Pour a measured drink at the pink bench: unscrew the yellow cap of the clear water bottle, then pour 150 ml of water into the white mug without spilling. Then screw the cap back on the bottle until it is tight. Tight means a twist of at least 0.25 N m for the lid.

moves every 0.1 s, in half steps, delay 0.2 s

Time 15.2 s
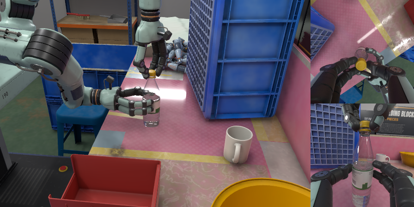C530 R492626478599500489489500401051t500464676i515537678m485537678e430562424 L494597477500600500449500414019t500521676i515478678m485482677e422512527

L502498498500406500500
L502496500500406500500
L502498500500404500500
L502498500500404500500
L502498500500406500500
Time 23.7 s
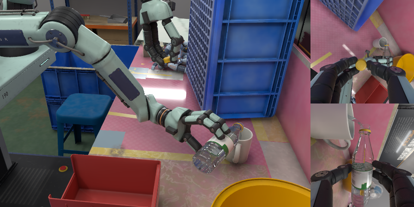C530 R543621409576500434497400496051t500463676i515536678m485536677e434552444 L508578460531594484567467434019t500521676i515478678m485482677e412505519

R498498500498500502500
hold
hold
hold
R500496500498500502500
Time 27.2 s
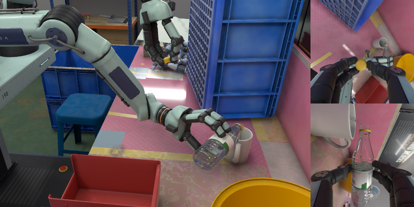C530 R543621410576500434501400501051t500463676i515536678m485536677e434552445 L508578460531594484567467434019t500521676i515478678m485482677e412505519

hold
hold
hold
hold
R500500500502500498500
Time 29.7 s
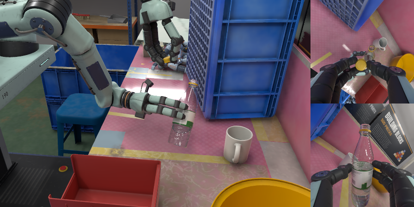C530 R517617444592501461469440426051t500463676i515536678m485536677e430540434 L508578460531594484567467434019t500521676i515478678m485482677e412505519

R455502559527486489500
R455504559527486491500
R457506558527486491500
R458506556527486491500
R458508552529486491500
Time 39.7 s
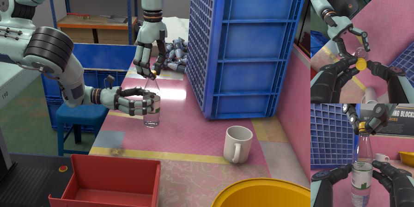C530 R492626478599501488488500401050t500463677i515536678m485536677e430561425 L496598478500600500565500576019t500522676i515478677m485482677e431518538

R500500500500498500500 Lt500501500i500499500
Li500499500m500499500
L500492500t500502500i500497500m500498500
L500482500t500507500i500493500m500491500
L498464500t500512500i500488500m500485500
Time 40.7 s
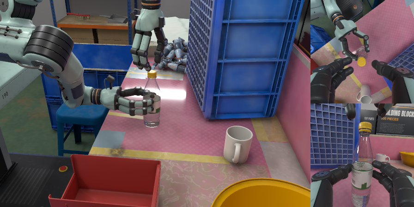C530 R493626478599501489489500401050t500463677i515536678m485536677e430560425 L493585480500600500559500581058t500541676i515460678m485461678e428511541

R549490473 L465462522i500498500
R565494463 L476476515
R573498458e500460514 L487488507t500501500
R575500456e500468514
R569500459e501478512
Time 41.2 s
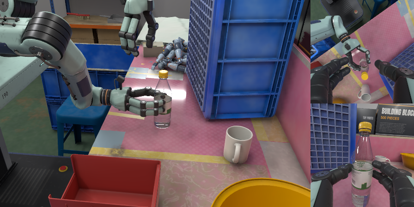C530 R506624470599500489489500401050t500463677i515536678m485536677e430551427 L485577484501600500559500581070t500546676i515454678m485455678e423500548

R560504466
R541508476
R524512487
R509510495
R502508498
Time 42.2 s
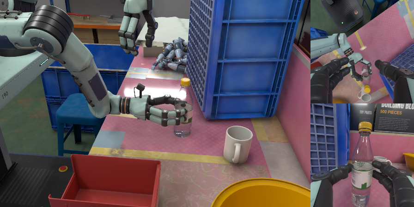C530 R520626462599500489489500401050t500463677i515536678m485536677e431549429 L485577484500600500559500581070t500547676i515454678m485454678e423501548

R498502500t500511498i500492499m500492499
Rt500499500i500499500m500499500
Ri500500499m500500499
Rt500499500i500500499
Ri500500499m500500499
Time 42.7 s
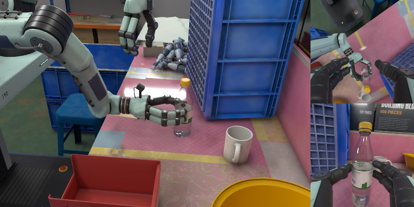C530 R520626462599500489489500401054t500461677i515538678m485538678e431549429 L485577484500600500559500581070t500547676i515454678m485454678e423501548

Rt500500499i500501500m500501500
Rt500496499i500504500m500504500
Rt500491500i500508501m500508501
Rt500487500i500512500m500512500
Rt500490500i500509500m500509500
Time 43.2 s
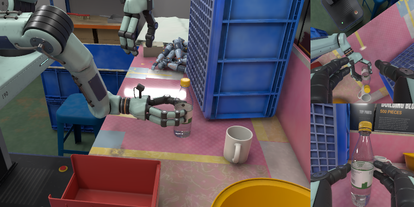C530 R520627462599501489489500401063t500457676i515543678m485542678e431549429 L485577484500600500559500581070t500547676i515454678m485454678e423501548

Rt500495500i500504500m500504500
Rt500499500
R496498502t500498500i500503500m500503500
R488498503t500494500i500506500m500506500
R473498503t500491500i500510500m500510500
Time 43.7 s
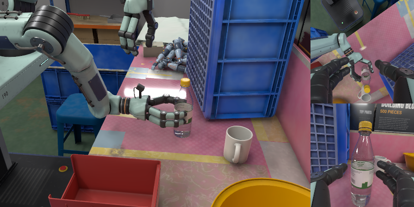C530 R520626462599501489489500401081t500447676i515551678m485551678e431549429 L485577484500600500559500581070t500547676i515454678m485454678e423501548

R457500503t500489500i500511500m500511500
R441500506t500490500i500510500m500510500
R429498508e492512477
R423496507t500497500e492514477
R420496509
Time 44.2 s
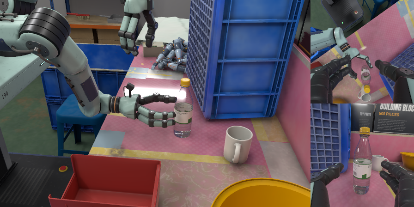C530 R507626464599501489489500401108t500434676i515564678m485564678e429550424 L485577484500600500559500581070t500547676i515454678m485454678e423501548

R431496508
R449498504
R472498503
hold
hold
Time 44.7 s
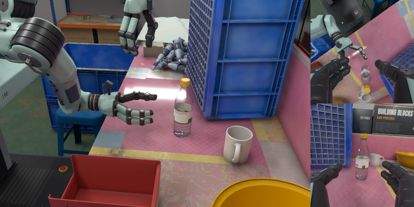C530 R492625465599501489489500401109t500433677i515565678m485565678e427555418 L485577484500600500559500581070t500547676i515454678m485454678e423501548

hold
hold
hold
hold
hold
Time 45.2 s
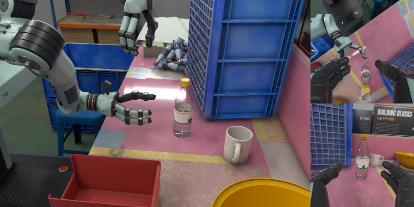C530 R491625465599501489489500401109t500433677i515565678m485565678e427555417 L485577484500600500559500581070t500547676i515454678m485454678e423501548

hold
hold
hold
hold
hold
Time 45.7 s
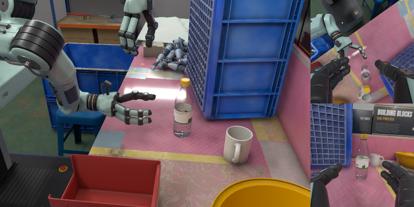C530 R491625465599501489489500401109t500433677i515565678m485565678e427555417 L485577484500600500559500581070t500547676i515454678m485454678e423501548

hold
hold
hold
hold
hold
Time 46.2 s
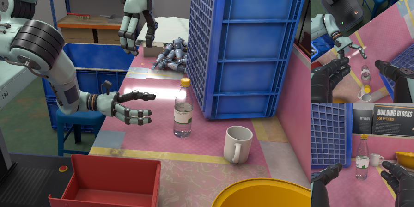C530 R491625465599501489489500401109t500433677i515565678m485565678e427555417 L485577484500600500559500581070t500547676i515454678m485454678e423501548

done
